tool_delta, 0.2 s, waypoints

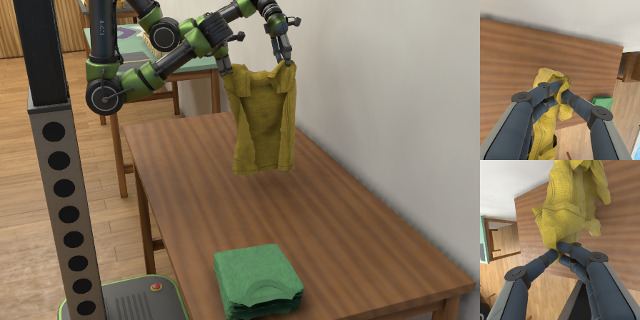R -60 474 1647, 15 85 50, 28 45 -85, 0, tips 0 -11 145, 12 5 147, -12 4 147. L 137 472 1710, 24 93 -27, 28 -33 -90, 0, tips 0 8 146, 12 -6 148, -12 -6 147. Base. Camera 876, -1 43 90, 100 3 0

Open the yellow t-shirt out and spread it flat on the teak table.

R514493468511506504500t500517493i500488494m500488494 L512518472494503498500t500483492i500514494m500513494 B500500500
